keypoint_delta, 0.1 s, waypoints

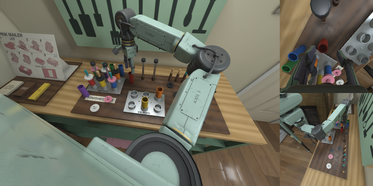R -58 364 481, 0 100 -1, 45 -1 -89, 58. Base. Head 26 52. Camera 514, 0 79 62, 100 0 0

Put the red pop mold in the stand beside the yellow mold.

R496502513497500501502501503 E499500
